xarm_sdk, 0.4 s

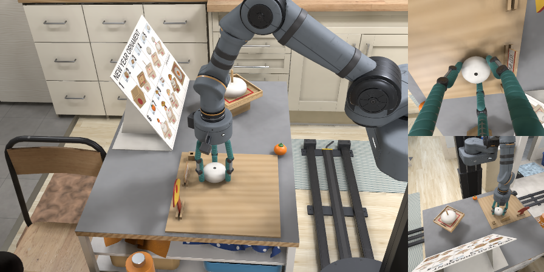R 545 14 20, 1 0 -100, 82 57 0, 69. Camera 437 951 892, 11 -78 -62, -99 -10 -5
arm.set_servo_cartesian([545.0, 14.3, 20.4, 179.7, 0.4, 124.8])
arm.set_gripper_position(460)

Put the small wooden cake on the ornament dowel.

arm.set_servo_cartesian([545.0, 14.2, 20.5, 179.7, 0.4, 124.8])
arm.set_gripper_position(393)
